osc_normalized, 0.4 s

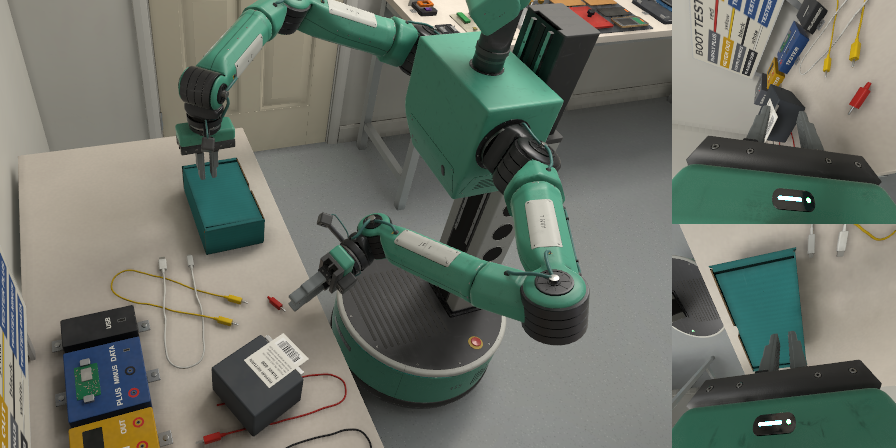R 698 0 139, -1 0 -100, 100 4 -1, 14. L 608 347 93, 91 32 -27, -16 -34 -93, 40. Base. Camera 880 972 979, -33 -63 -70, -93 36 12

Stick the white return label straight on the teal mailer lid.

[0.000, 0.000, 0.000, 0.000, 0.000, 0.000, 0.75, 0.003, 0.409, -0.047, 0.398, 0.012, -0.003, 0.27, 0.000, 0.000, 0.000]
